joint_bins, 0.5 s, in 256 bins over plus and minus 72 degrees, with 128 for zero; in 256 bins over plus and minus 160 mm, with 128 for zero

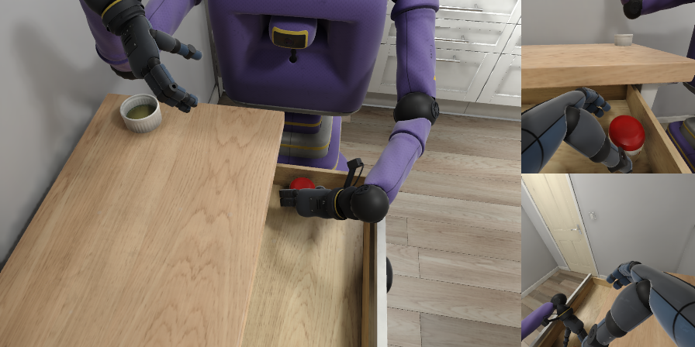R joints 82 16 -15 92 -116 104 -122, 582 -124 1162, -17 71 -69, 98 11 -13, 83, tips 17 -11 104, 26 92 107, 7 92 107. L joints 61 11 -38 57 86 -94 -33, 524 73 799, -60 -15 -79, -26 96 2, 76, tips 17 4 106, 26 -88 107, 7 -88 107. Torso joints 253. Camera 1070 81 1575, -60 -12 -79, -17 99 -2

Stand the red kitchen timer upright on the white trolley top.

128 128 128 128 128 128 128 255 128 128 128 128 128 128 128 128 128 119 129 127 135 125 133 128 241 128 134 128 128 126 127 128 129 127 128
